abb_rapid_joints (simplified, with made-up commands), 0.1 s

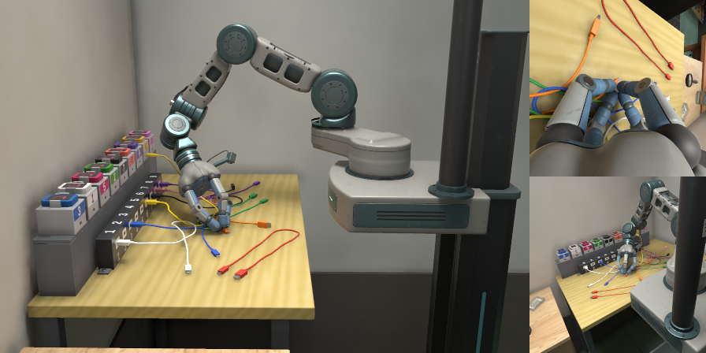R joints 53 -50 56 96 -51 50 -23, 433 40 24, -46 52 -72, 63 76 14, 9, tips 0 -17 157, 11 0 158, 0 12 159, -12 0 159. Torso joints 594. Base. Camera 267 1257 479, 5 -96 -27, -100 -5 0
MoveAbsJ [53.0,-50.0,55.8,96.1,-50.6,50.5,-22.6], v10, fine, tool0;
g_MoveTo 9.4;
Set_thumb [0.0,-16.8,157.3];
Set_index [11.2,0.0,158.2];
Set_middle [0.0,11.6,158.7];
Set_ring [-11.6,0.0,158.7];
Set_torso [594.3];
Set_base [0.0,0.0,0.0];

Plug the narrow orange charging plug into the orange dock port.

MoveAbsJ [53.0,-50.2,54.3,97.1,-51.2,50.6,-22.0], v60, fine, tool0;
g_MoveTo 0.0;
Set_thumb [0.0,-16.4,157.5];
Set_index [4.2,0.0,157.2];
Set_middle [0.0,3.6,157.7];
Set_ring [-3.6,0.0,157.7];
Set_base [-0.1,0.0,0.0];
